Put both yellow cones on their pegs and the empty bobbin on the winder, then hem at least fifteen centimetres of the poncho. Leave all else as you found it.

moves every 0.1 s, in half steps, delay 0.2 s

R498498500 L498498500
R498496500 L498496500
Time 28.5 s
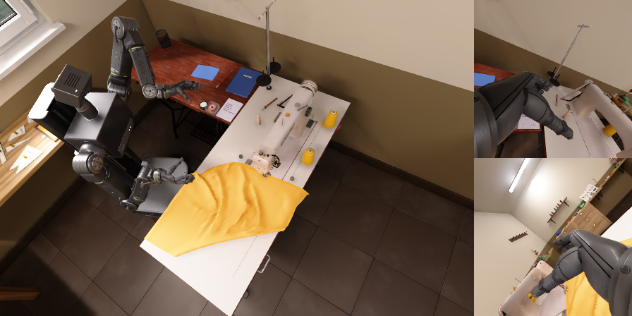C562 R418736363585485551550491414081t513490603i518589604m503590605r489590602l476588586e323805355 L422727457585537462460500409080t513510603i518411604m503411605r489410602l476412586e355671508

R498490500e500492500 L498490500e502492500
R498482500e500482500 L498482502e502482500
R498470502e498470502 L498470502e502470498
R498460502e498460502 L498460502e502460498
R498448502e502450500 L498448500e500450498
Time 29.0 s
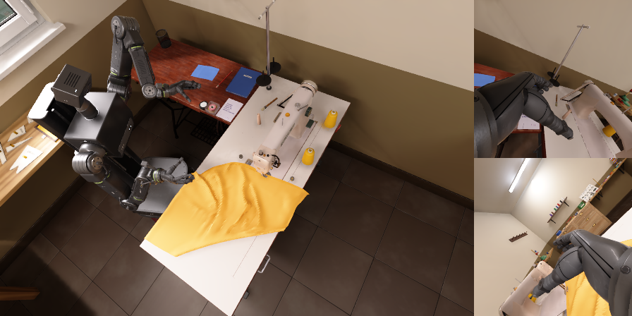C562 R418735363585485551550491414081t513490603i518589604m503590605r489590602l476588586e324803355 L422725457585537463460500409080t513510603i518411604m503411605r489410602l476412586e355668509

R498440500e506444499 L498440500e498446502
R498432500e511442498 L498432500e495444503
R498434500e509442498 L498434500e495444503
R498438500e506442499 L498438500e498444502
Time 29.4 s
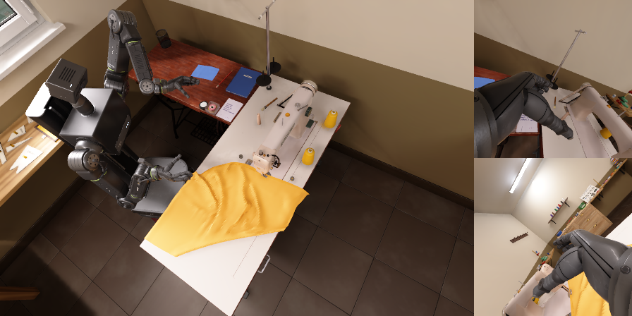C562 R418726363585485551550491414081t513490603i518589604m503590605r489590602l476588586e324794355 L422717457585537463460500409080t513510603i518411604m503411605r489410602l476412586e354660509

R498442500e502444500 L498442500e500446500
R498442500e500444500 L498442500e500446500
R498442502e500444500 L498442502e500444500
R498444502e498444500 L498444502e502444498
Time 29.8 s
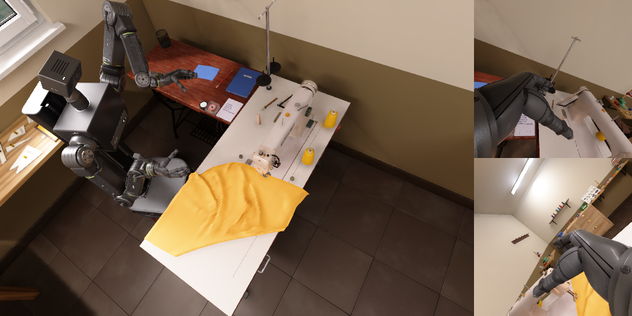C562 R418716363585485551550491414081t513490603i518589604m503590605r489590602l476588586e325785355 L422707457585537463460500409080t513510603i518411604m503411605r489410602l476412586e354651509

R498444502e500444500 L496444501e502444498
R498446500e498444502 L496446499e502446498
R498442500e502444500 L498442500e502446498
R498444500e500444500 L498444500e502444498
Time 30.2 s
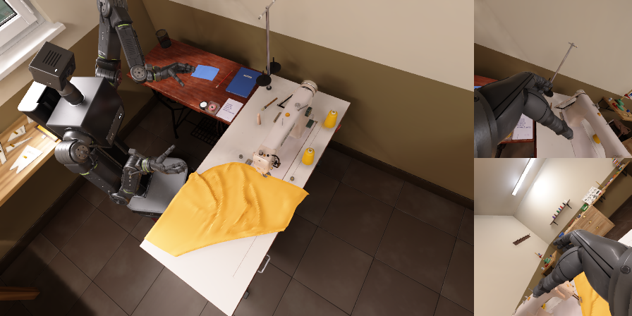C562 R418707364585485551550491414081t513490603i518589604m503590605r489590602l476588586e325776355 L422698457585537463460500409080t513510603i518411604m503411605r489410602l476412586e354642509

R498440500e502444500 L498442500e500444500
R496444499e500444500 L498444500e502444498
R496442499e502444500 L498442500e500446500
R498444502e500446500 L498444500e502446500
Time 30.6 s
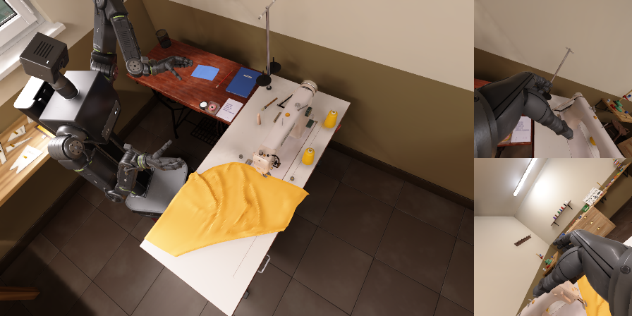C562 R418698363585485551550491414081t513490603i518589604m503590605r489590602l476588586e325767355 L422689457585537463460500409080t513510603i518411604m503411605r489410602l476412586e354633509

R498442502e502444500 L498442502e500446500
R498446502e498444500 L498446502e502446498
R498446500e498446500 L498446502e502446498
R498446500e498446500 L496446499e502446498
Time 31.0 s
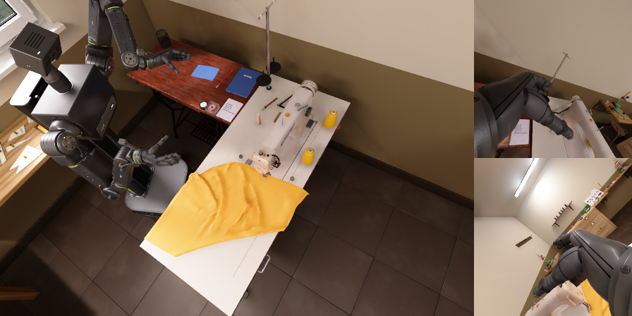C562 R418690363585485551550491414081t513490603i518589604m503590605r489590602l476588586e325760355 L422681457585537463460500409080t513510603i518411604m503411605r489410602l476412586e354626509

R498444500e502444500 L496442499e502446498
R498442500e502444500 L496442499e500444500
R496442499e500444500 L498444500e502444498
R496444499e500444500 L498444502e502444498
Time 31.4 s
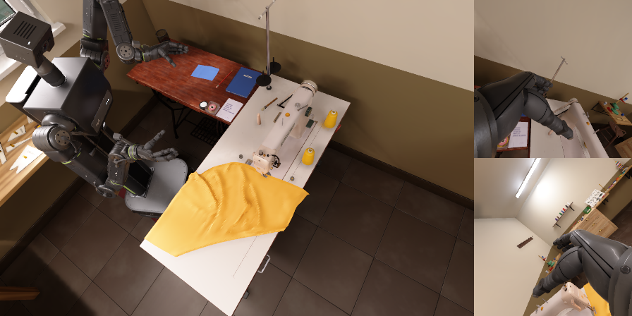C562 R418681363585485551550491414081t513490603i518589604m503590605r489590602l476588586e325751355 L422672457585537463460500409080t513510603i518411604m503411605r489410602l476412586e354617509

R498444502e500444502 L498444500e502446498
R498446502e498446502 L498444500e502446498
R498450502e496446501 L498450500e507446497
R498458500e489450502 L498458502e509450494
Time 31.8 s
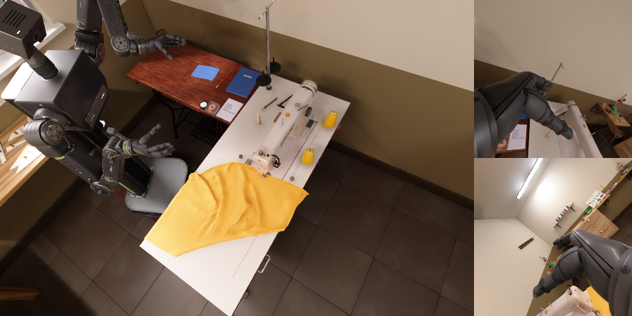C562 R418671363585485551550491414081t513490603i518589604m503590605r489590602l476588586e325740355 L422662457585537463460500409080t513510603i518411604m503411605r489410602l476412586e354606509

R498468500e491462502 L496468501e509460496
R498480500e494476501 Le505476497
L498490500
hold
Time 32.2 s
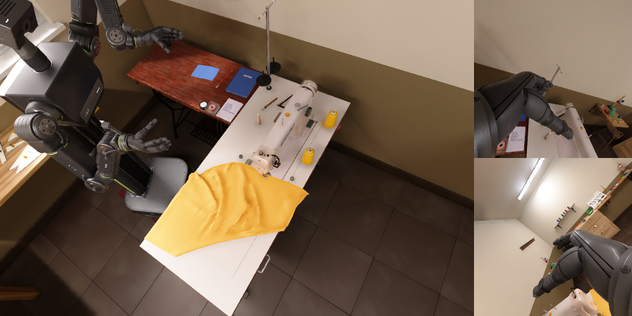C562 R418665363585485551550491414081t513490603i518589604m503590605r489590602l476588586e324734355 L422656457585537462460500409080t513510603i518411604m503411605r489410602l476412586e355599508

hold
hold
hold
L496498501
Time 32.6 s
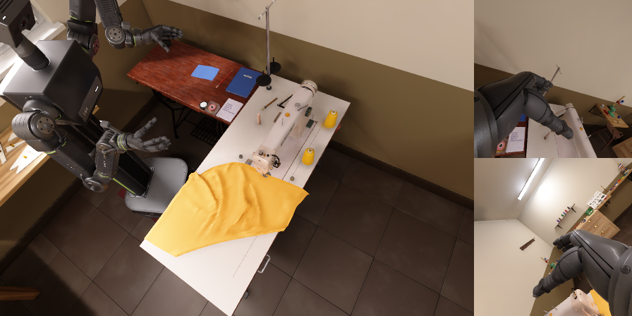C562 R418664363585485551550491414081t513490603i518589604m503590605r489590602l476588586e323733355 L422655457585537463460500409080t513510603i518411604m503411605r489410602l476412586e355598508

B499496502
B497489506
B494481511
B491474515
B489467519
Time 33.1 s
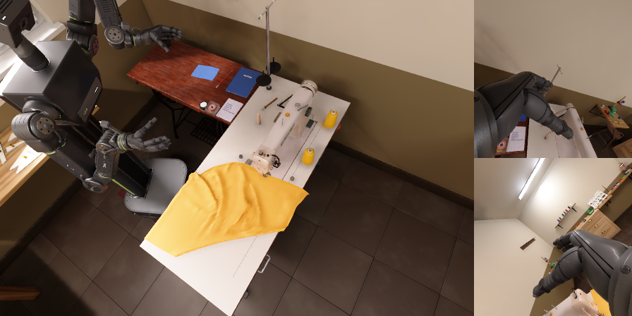C562 R418664363584486552551491415081t513490603i518589604m503590605r489590602l476588586e323733353 L421655457585537463461500408080t513510603i518411604m503411605r489410602l476412586e353598507

B488459523
B486453527
B484448530
B483443533
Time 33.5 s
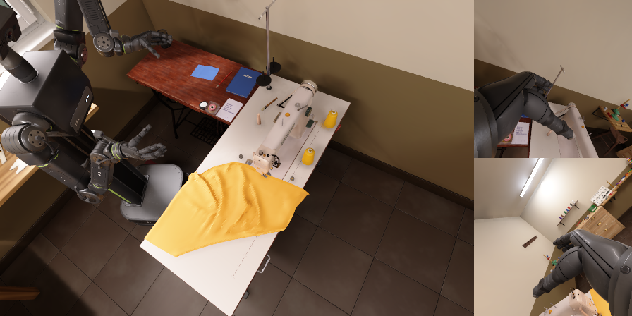C562 R414664356581485557556491418081t513490603i518589604m503590605r489590602l476588586e321733342 L412655449587537469466500406080t513510603i518411604m503411605r489410602l476412586e343598497

B482438535
B481435537
B480432538
B480430540
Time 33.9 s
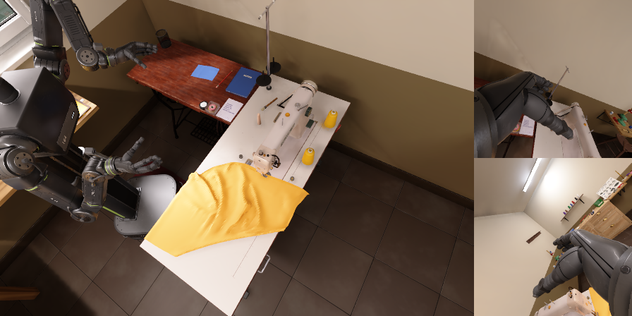C562 R410664342574485566565491425081t513490603i518589604m503590605r489590602l476588586e319733316 L398655435590537479477500403080t513510603i518411604m503411605r489410602l476412586e322598473

B480430540
B480430540
B480431539
B481433539
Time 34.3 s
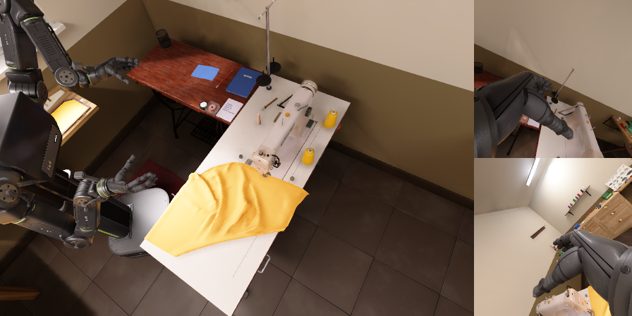C562 R408664327566485574574491433081t513490603i518589604m503590605r489590602l476588586e321733291 L384655418592537489489500401080t513510603i518411604m503411605r489410602l476412586e305598447

B482436537
B482440534
B483445531
B485450529
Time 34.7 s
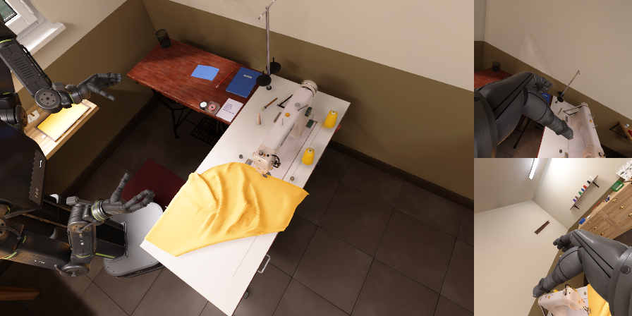C562 R408664315558485580580491441081t513490603i518589604m503590605r489590602l476588586e324733273 L375655403593537499498500400080t513510603i518411604m503411605r489410602l476412586e295598427

B487455526
B488462522
B490469518
B493476514
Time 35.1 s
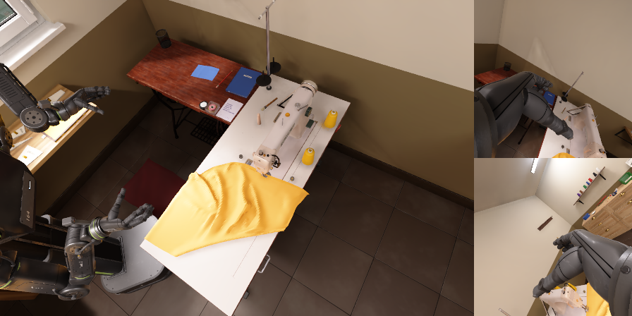C562 R408664305551485585585491447081t513490603i518589604m503590605r489590602l476588586e328733255 L368655390593537506507500400080t513510603i518411604m503411605r489410602l476412586e286598406

B495484509
B497492504
B499497502
B500496503
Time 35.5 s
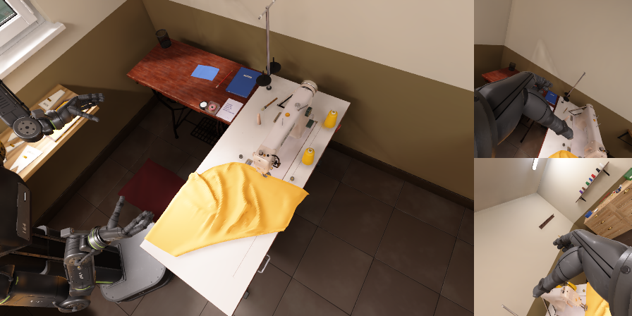C562 R409664300548485586586491450081t513490603i518589604m503590605r489590602l476588586e331733246 L366655383592537510510500401080t513510603i518411604m503411605r489410602l476412586e282598395

B500492505
B500488508
B500484511
B499479514
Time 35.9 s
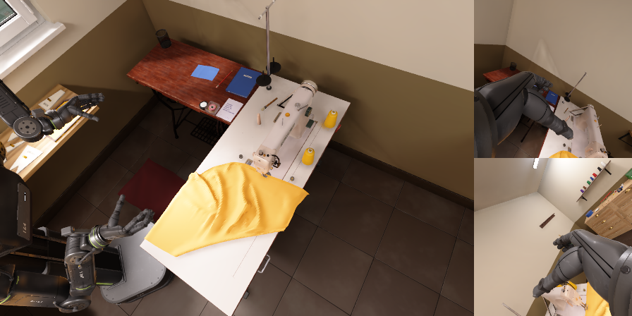C562 R409664301547486587587491451081t513490603i518589604m503590605r489590602l476588586e332733245 L365655384592537510511500401080t513510603i518411604m503411605r489410602l476412586e282598394

B499475516
B500472519
B500469521
B499465524
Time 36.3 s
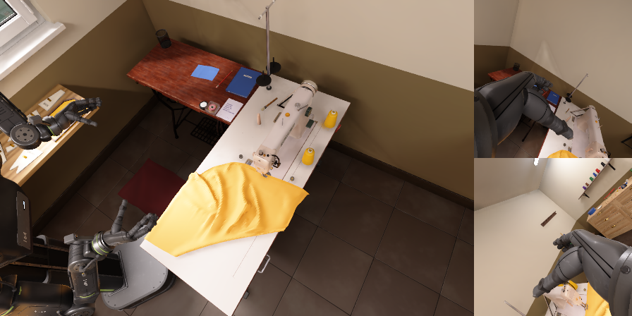C562 R412664297543485589589491455081t513490603i518589604m503590605r489590602l476588586e336733240 L365655379592537514516500401080t513510603i518411604m503411605r489410602l476412586e281598386

B499461526
B500457529
B500454531
B500451533
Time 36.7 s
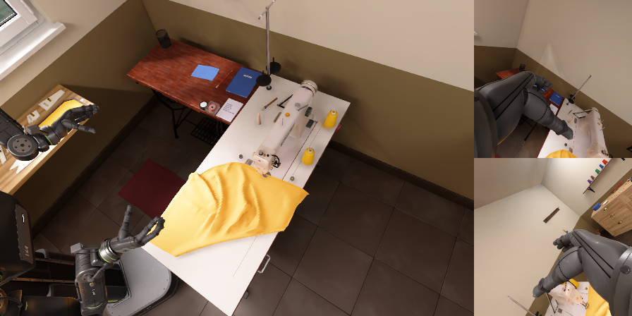C562 R418664293536485592592491463081t513490603i518589604m503590605r489590602l476588586e349733228 L364655370590537522524500403080t513510603i518411604m503411605r489410602l476412586e280598369

B500448534
B500445536
B500443538
B500440540
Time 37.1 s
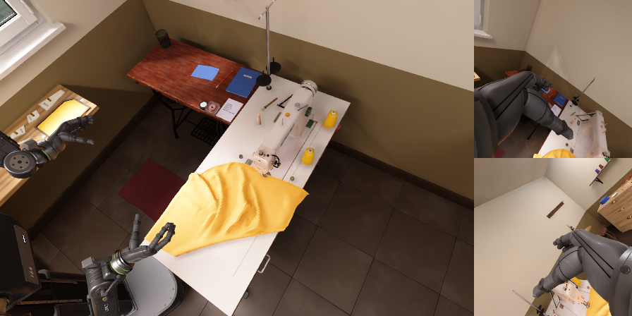C562 R425664288528485595595491471081t513490603i518589604m503590605r489590602l476588586e360733220 L365655360588537530532500405080t513510603i518411604m503411605r489410602l476412586e281598355

B500438542
B500436544
B500434545
B501432545
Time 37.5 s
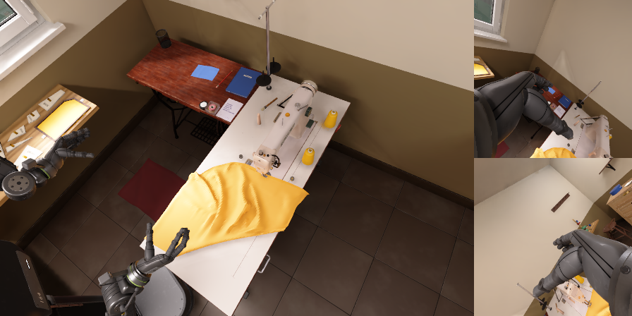C562 R435664283516485598598491483081t513490603i518589604m503590605r489590602l476588586e378733207 L367655348584537540543500410080t513510603i518411604m503411605r489410602l476412586e284598333

B501430546
B501429547
B500428549
B501428549
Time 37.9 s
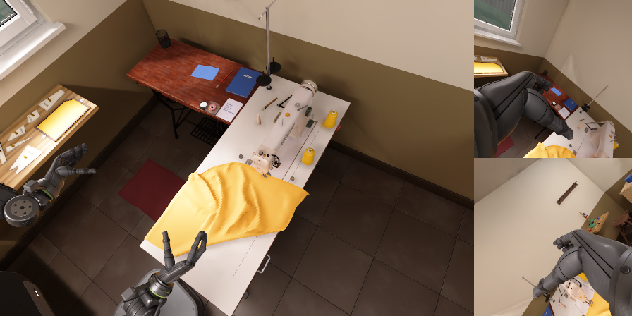C562 R447664279503485599600491496081t513490603i518589604m503590605r489590602l476588586e401733196 L371655334577537551555500417080t513510603i518411604m503411605r489410602l476412586e291598308

B501427549
B501427549
B501426550
B501426549
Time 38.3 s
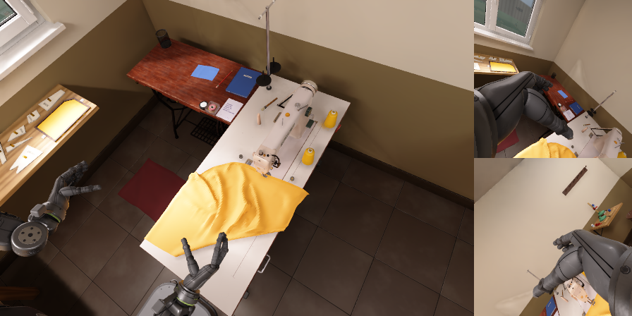C562 R462664277486485598599491512081t513490603i518589604m503590605r489590602l476588586e433733187 L378655318568537563568500427080t513510603i518411604m503411605r489410602l476412586e305598276

B500427549
B500428549
B501428549
B501429548
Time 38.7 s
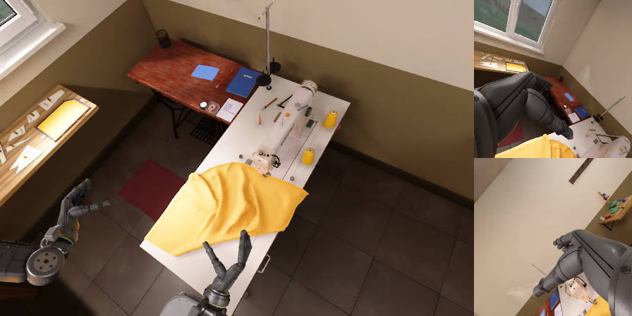C562 R475664276474485595596491525081t513490603i518589604m503590605r489590602l476588586e453733184 L386655306559537571577500436080t513510603i518411604m503411605r489410602l476412586e316598259

B501430546
B500432545
B500433545
B500435544
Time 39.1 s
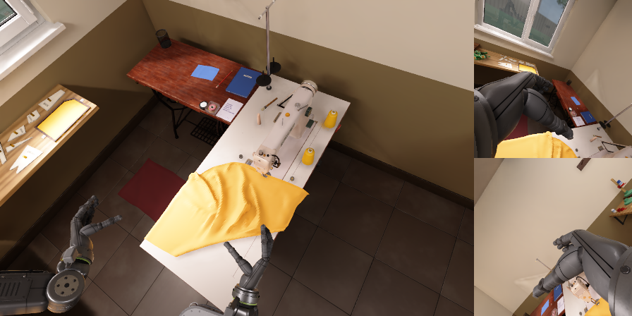C562 R488664278461485591592491538081t513490603i518589604m503590605r489590602l476588586e480733183 L396655295549537579585500447080t513510603i518411604m503411605r489410602l476412586e333598238

B501437542
B500440540
B500442539
B500445538
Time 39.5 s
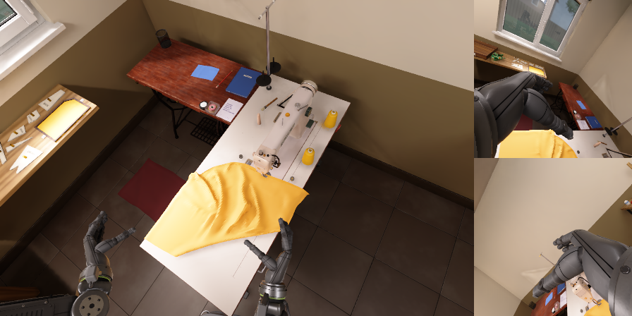C562 R499664280450485585586491549081t513490603i518589604m503590605r489590602l476588586e504733186 L406655286538537584591500459080t513510603i518411604m503411605r489410602l476412586e351598221

B500447536
B500450533
B500453531
B500457529
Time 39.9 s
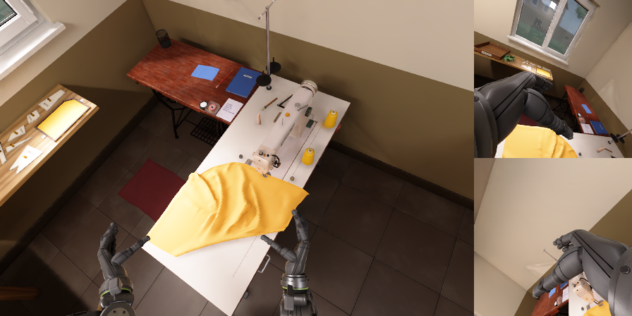C562 R509664284441485579580491559081t513490603i518589604m503590605r489590602l476588586e524733191 L415655279529537588595500469080t513510603i518411604m503411605r489410602l476412586e369598209

B499460527
B499464524
B500468522
B500471519
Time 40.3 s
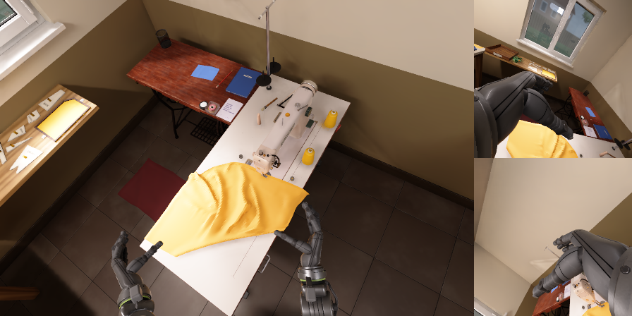C562 R516664288434485574575491565081t513490603i518589604m503590605r489590602l476588586e540733196 L423655275521538590597500477080t513510603i518411604m503411605r489410602l476412586e383598200

B499475517
B499479514
B500483512
B500486509
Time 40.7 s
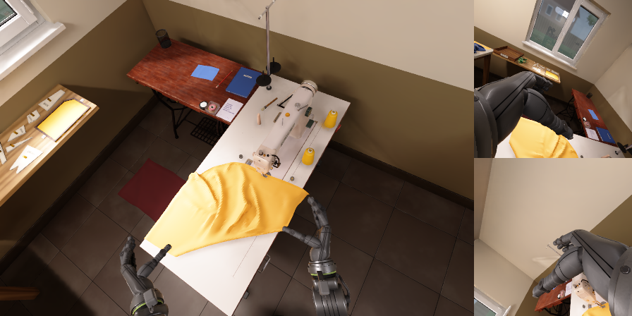C562 R521664291430485570571491570081t513490603i518589604m503590605r489590602l476588586e552733201 L429655272516538591598500483080t513510603i518411604m503411605r489410602l476412586e395598195

B500490506
B500495503
hold
hold
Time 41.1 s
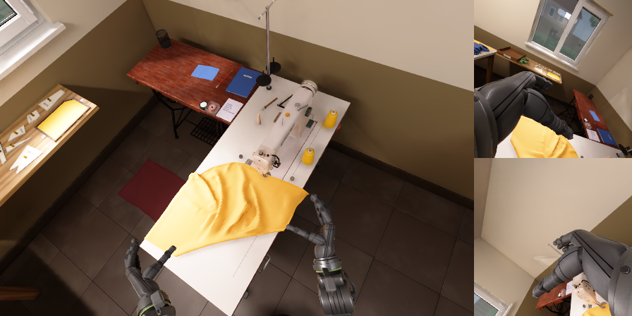C562 R523664292429485568570491571081t513490603i518589604m503590605r489590602l476588586e555733203 L431655272514537592599500485080t513510603i518411604m503411605r489410602l476412586e399598193

hold
B501498501
B503495502
B505491503
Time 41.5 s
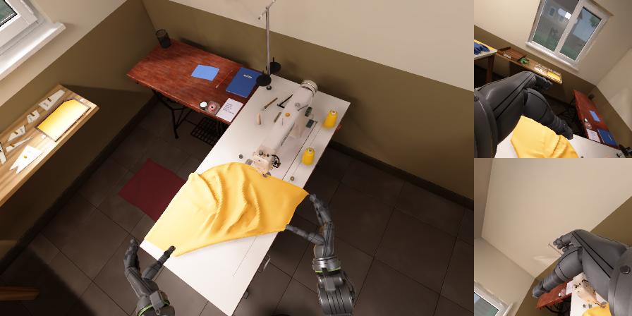C562 R522664292429485568570491571081t513490603i518589604m503590605r489590602l476588586e555733203 L430655271514537592599500485080t513510603i518411604m503411605r489410602l476412586e399598193

B507487504
B510483506
B513480508
B515476509
